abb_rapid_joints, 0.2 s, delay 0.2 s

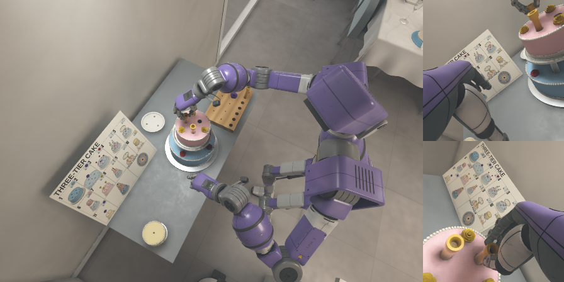R joints 85 21 -44 90 44 -85 20, 607 -47 1012, 1 0 -100, 90 44 1, 14, tips 14 30 124, 25 58 125, 5 59 125, -10 43 56. L joints 39 50 -9 129 48 -74 17, 475 221 973, 17 -6 -98, -92 35 -18, 70, tips 15 12 123, 15 -101 125, 6 -44 74, -10 -40 66. Torso joints 443. Base. Camera 455 477 1901, 2 -44 -90, -97 -22 8
T_ROB_R: MoveAbsJ [84.7,20.8,-44.4,89.9,43.7,-84.7,19.8], vmax, fine, tool0;
T_ROB_R: g_MoveTo 13.7;
T_ROB_R: Set_thumb [14.4,29.9,123.9];
T_ROB_R: Set_index [24.7,58.3,125.0];
T_ROB_R: Set_middle [5.2,58.9,124.7];
T_ROB_R: Set_ring [-9.9,42.7,56.1];
T_ROB_L: MoveAbsJ [38.8,50.3,-9.0,129.0,47.8,-74.2,17.5], vmax, fine, tool0;
T_ROB_L: g_MoveTo 69.7;
T_ROB_L: Set_thumb [14.7,12.1,123.0];
T_ROB_L: Set_index [14.8,-101.4,125.0];
T_ROB_L: Set_middle [6.4,-43.7,74.0];
T_ROB_L: Set_ring [-9.9,-40.5,65.8];
Set_torso [443.3];
Set_base [0.0,0.0,0.0];

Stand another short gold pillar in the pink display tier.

T_ROB_R: MoveAbsJ [84.2,20.8,-44.6,89.5,43.5,-84.2,19.6], vmax, fine, tool0;
T_ROB_R: g_MoveTo 0.2;
T_ROB_R: Set_thumb [15.4,39.0,121.9];
T_ROB_R: Set_index [23.7,53.4,124.0];
T_ROB_R: Set_middle [5.2,55.0,123.7];
T_ROB_R: Set_ring [-9.9,41.9,55.7];
T_ROB_L: MoveAbsJ [39.0,50.3,-9.1,128.9,47.8,-74.3,17.5], vmax, fine, tool0;
T_ROB_L: g_MoveTo 70.0;
T_ROB_L: Set_thumb [14.6,12.1,123.1];
T_ROB_L: Set_index [14.2,-105.5,123.4];
T_ROB_L: Set_middle [6.4,-43.7,73.6];
T_ROB_L: Set_ring [-9.9,-40.2,65.7];
Set_base [0.0,0.1,0.0];
